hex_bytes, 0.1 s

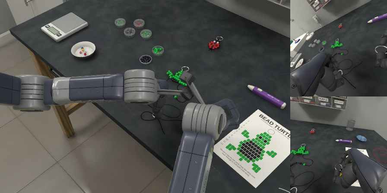R 148 652 499, -21 89 41, 90 1 43, 11, tips 18 29 107, 18 64 108, 6 45 66, -10 42 58, -21 40 53. L 21 676 548, 6 100 -3, -21 -1 -98, 7, tips 17 -31 106, 18 -64 108, 6 -43 74, -10 -40 66, -22 -39 60. Camera 711, -3 75 66, 100 4 0

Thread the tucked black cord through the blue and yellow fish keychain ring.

7BA7BC7D486181A748EE08008008008008008008008008008008008008008008008278348288117C575EEB2800800800800800800800800800800800800800800800
